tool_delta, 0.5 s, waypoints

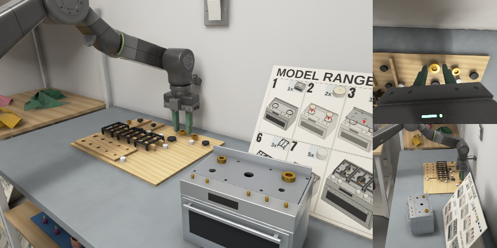R -27 363 897, 0 100 0, 83 0 -55, 38. Base. Camera 393, -1 36 93, 100 4 0

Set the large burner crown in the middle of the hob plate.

R500499503500500500482 B500500500
